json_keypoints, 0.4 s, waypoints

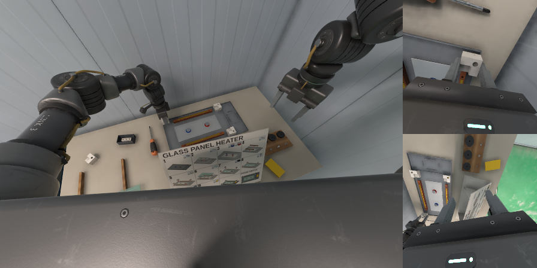R 388 -299 1198, 0 0 -100, -79 -62 0, 70. L 600 181 903, 0 0 -100, 96 29 0, 41. Base. Camera 116 -4 1549, 49 -3 -87, -6 -100 0
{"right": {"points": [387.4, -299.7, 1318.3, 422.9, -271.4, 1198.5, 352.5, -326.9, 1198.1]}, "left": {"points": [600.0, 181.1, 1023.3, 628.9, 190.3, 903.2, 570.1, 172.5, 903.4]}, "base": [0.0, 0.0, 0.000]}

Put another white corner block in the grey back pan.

{"right": {"points": [387.6, -299.9, 1318.2, 423.0, -271.6, 1198.4, 352.6, -327.1, 1198.0]}, "left": {"points": [600.5, 180.1, 1014.6, 624.5, 188.0, 894.5, 575.3, 173.2, 894.7]}}
